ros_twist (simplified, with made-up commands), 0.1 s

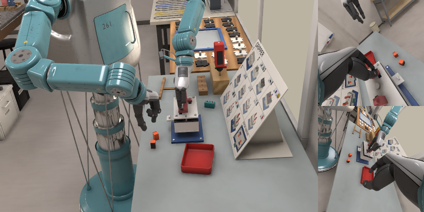R 467 -319 1017, 0 1 -100, 5 100 1, 19, tips 15 23 124, 15 70 125, 7 44 74. L 434 -72 940, -7 -2 -100, -49 87 2, 2, tips 15 -35 125, 16 -59 126, 7 -44 70. Base. Camera 999 -1039 1599, -48 71 -51, 85 52 -9

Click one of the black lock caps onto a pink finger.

right_twist: {linear: {x: 0.000, y: 0.000, z: 0.000}, angular: {x: 0.00, y: 0.00, z: 0.00}}
right_gripper: {position: 0.019}
right_thumb: {thumb_x: 0.000, thumb_y: 0.000, thumb_z: 0.000}
right_index: {index_x: 0.000, index_y: 0.000, index_z: 0.000}
right_middle: {middle_x: 0.000, middle_y: 0.000, middle_z: 0.000}
left_twist: {linear: {x: -0.002, y: 0.002, z: -0.011}, angular: {x: 0.07, y: 0.07, z: -0.01}}
left_gripper: {position: 0.000}
left_thumb: {thumb_x: 0.000, thumb_y: 0.000, thumb_z: 0.000}
left_index: {index_x: 0.000, index_y: 0.000, index_z: 0.000}
left_middle: {middle_x: 0.000, middle_y: 0.000, middle_z: 0.000}
cmd_vel: {linear: {x: 0.000, y: 0.000}, angular: {z: 0.00}}
